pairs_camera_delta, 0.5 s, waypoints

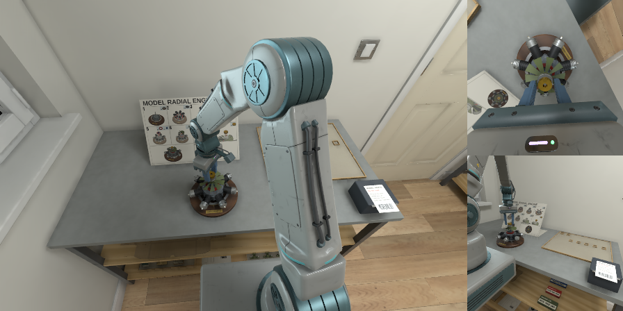R -84 68 769, -1 67 74, -48 65 -59, 36. Base. Head -5 48. Camera 767, 0 -67 -74

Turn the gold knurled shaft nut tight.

position x=+2 y=+0 z=-2 rotation rx=+0.1 ry=-19.7 rz=-22.2 grip=-1 | base forward=+0 left=+0 turn_left=+0.0
